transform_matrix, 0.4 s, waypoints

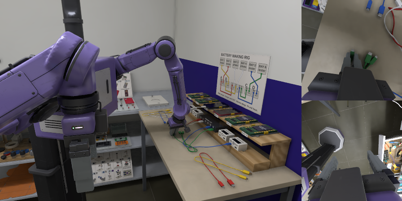R 279 -360 314, 0 0 -100, 42 -91 0, 94. L 367 407 17, -25 38 -89, 84 54 0, 12. Base. Camera 479 -655 556, -22 93 -30, 97 22 -1
right matrix: 0.907 0.421 0.001 0.279 0.421 -0.907 0.002 -0.360 0.002 -0.001 -1.000 0.314; gripper: 0.094
left matrix: -0.483 0.839 -0.251 0.367 0.749 0.544 0.379 0.407 0.455 -0.005 -0.891 0.017; gripper: 0.012
base: 0.000 0.000 0.000

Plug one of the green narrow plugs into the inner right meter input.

right matrix: 0.907 0.421 0.001 0.279 0.421 -0.907 0.002 -0.360 0.002 -0.001 -1.000 0.315
left matrix: -0.439 0.869 -0.229 0.378 0.775 0.495 0.393 0.402 0.454 -0.005 -0.891 0.049; gripper: 0.000
